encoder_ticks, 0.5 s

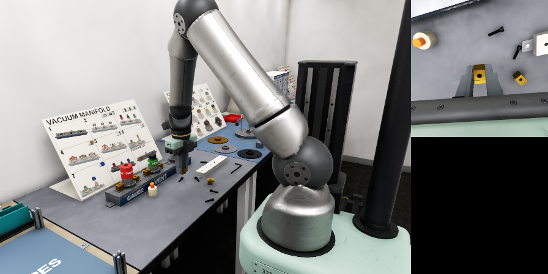R joints 85 36 -34 112 31 40 -39, -138 -440 77, 0 -1 -100, -99 16 0, 17. Torso joints 513. Base. Camera 582 109 494, -81 -50 -31, -53 85 -1
3018,2457,1663,3328,2400,2507,1604,17,513,0,0,2048

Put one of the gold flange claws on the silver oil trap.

3020,2498,1548,3146,2413,2697,1872,0,513,0,0,2048
